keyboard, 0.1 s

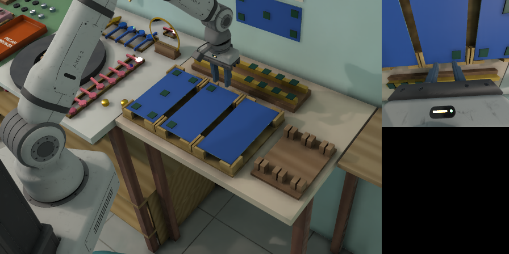R -5 897 1080, 0 100 0, -77 0 64, 34. Base. Camera 962, -8 71 70, 99 11 0

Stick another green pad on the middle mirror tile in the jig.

> d19 w16
